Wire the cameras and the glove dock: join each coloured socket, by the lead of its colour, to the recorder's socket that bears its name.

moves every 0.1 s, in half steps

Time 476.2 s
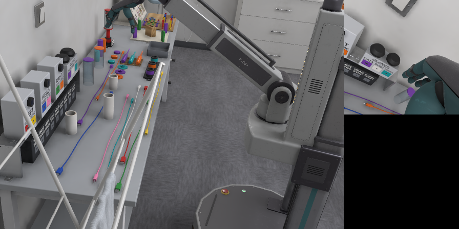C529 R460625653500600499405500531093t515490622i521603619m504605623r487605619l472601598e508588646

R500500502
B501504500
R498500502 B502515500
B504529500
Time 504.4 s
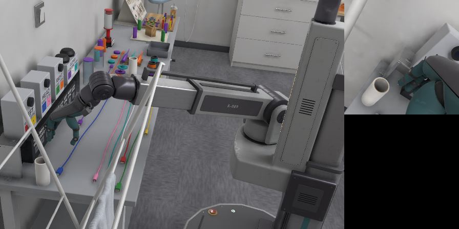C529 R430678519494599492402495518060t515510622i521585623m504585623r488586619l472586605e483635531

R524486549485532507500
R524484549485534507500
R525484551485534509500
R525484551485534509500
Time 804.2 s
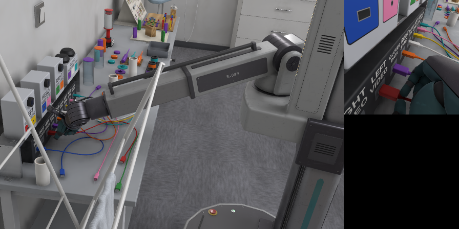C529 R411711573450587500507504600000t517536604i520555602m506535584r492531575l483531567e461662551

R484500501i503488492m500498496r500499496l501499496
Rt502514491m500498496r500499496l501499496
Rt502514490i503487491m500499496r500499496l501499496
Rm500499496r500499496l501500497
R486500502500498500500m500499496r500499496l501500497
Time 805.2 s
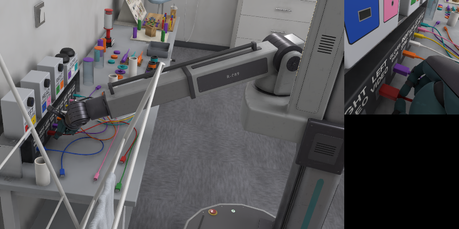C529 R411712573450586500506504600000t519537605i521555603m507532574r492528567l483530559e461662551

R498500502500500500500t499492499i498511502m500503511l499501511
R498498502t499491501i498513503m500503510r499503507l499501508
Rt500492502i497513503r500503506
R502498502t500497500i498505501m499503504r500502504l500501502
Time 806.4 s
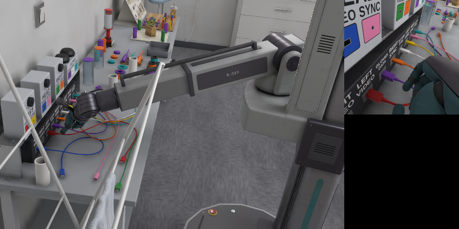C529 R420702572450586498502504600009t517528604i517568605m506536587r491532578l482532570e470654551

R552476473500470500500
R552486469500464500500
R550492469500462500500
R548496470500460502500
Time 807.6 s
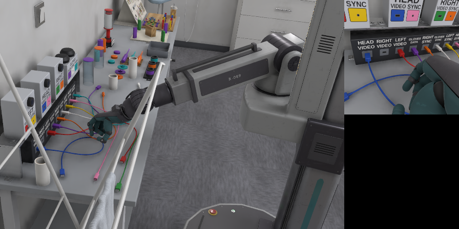C529 R452697549466586462427501568009t517528604i517568605m506536587r491532578l482532570e513647558

R545494468500462500500
R545494468500460500500
R543496468500460500500
R534498464500462500500
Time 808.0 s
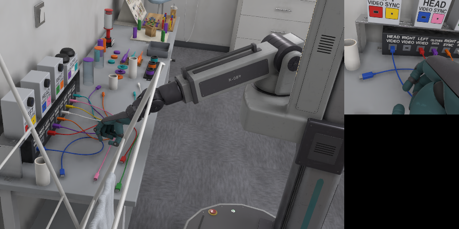C529 R462696541478587455411500545009t517528604i517568605m506536587r491532578l482532570e522646561

R526502461500462500500
R522504460498460498500
R524506460498460498500
R534516458500462500500
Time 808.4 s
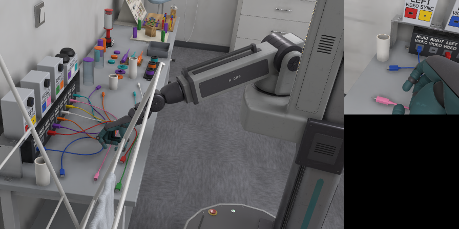C529 R468697532491587451402500518009t517528604i517568605m506536587r491532578l482532570e523647562

R543530456500466500500
R544548462500476498500
R540560471500488498500
R525560478
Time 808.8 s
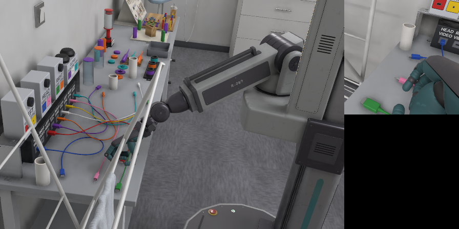C529 R477706525498587451400500504009t517528604i517568605m506536587r491532578l482532570e527654559

R507552483498498498500
R498530490
hold
R500500502
hold
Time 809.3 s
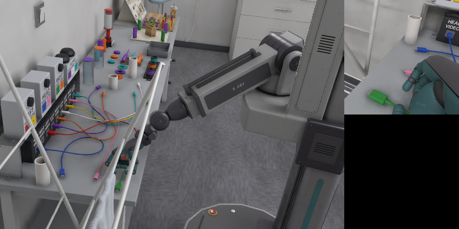C529 R478713522499587450400500503009t517528604i517568605m506536587r491532578l482532570e527660557

R498500500
R498504486
R500510474
R501514467
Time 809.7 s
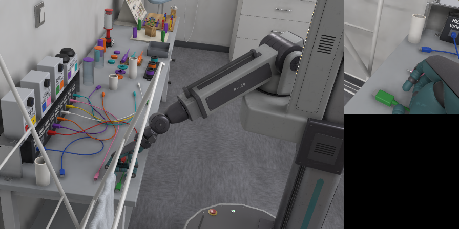C529 R478715518499587450400500503009t517528604i517568605m506536587r491532578l482532570e527661555

R499516470
R499518480
R499518492
R499518496
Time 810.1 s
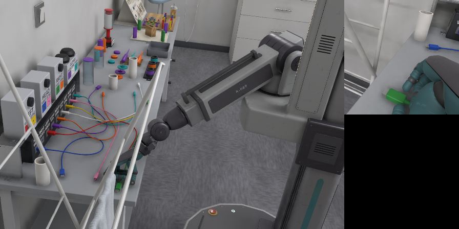C529 R478718514499587450400500503009t517528604i517568605m506536587r491532578l482532570e527664551

R500516498
R498510500
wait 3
Rt500503500i500497500
Rt500505500i500496500
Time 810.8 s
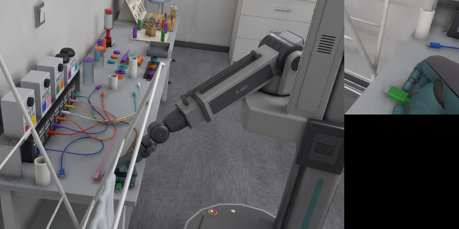C529 R478720513498587450400500503009t517528604i518567605m506536587r491532578l482532570e526666550

hold
Ri501496500
Rt500502500i501496500
Ri501496499
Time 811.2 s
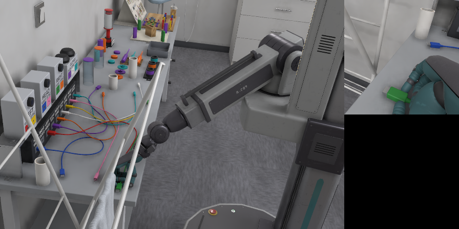C529 R478720513499587450400500503002t518533604i519562604m506536587r491532578l482532570e526666550

Rt500501499
Rt501509495i502490494m500499497r500499496l501500498
Rt502516491i503484489m500498496l502499496
Rt501513493i502487491m500498496r500499496
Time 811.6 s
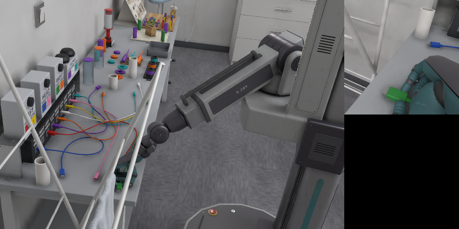C529 R478720513499587450400500503000t518534603i520559603m506535584r492531576l482532568e526666550

Rt501508496i501493496m500498496r500499496l502499496
Rt501506497i500495498m501498496r500499496l501499496
Ri499494497m501499496r500499496l501499496
Rm500499496r500499496l501499496
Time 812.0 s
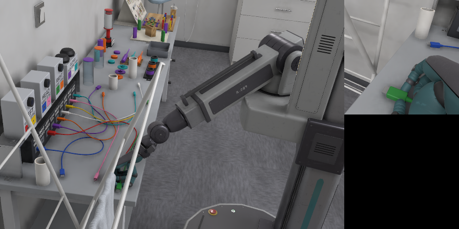C529 R478720513499587450400500503000t518535603i520561604m507533580r492530573l483530564e526666550

Rt500505496i501492496m500499496r500499496l501500496
Rm500499496r500499496
R500496500m500499496r500499496
R500486502m500499496r500500496l500501498
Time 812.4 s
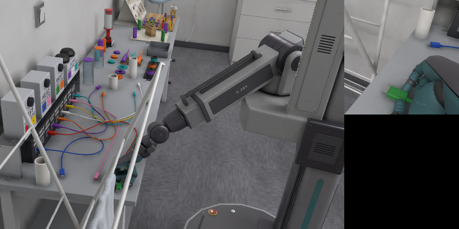C529 R478720513499587450400500503000t518535604i519561604m507532575r492529568l484530559e526666550

R498478502
R498476502m500500497r500500496
R498482502
hold
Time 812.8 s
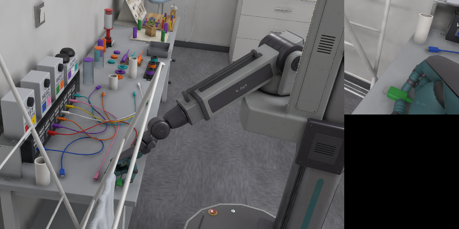C529 R478716513499587450400500503000t518535603i519561604m507531571r492529565l483531557e527662550

hold
Rm500501499
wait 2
R500480502
R500462502500502500500
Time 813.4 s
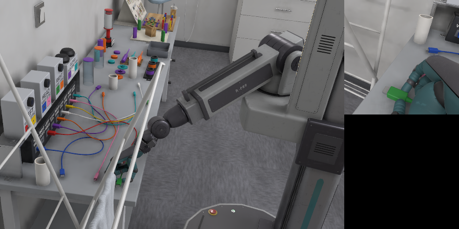C529 R478714513499587450400500503000t518535603i519561604m507532570r492528565l483531557e527661550

R499456506500510500500
R499460508500520500500
R498468511498528498500
R493476509498534498500
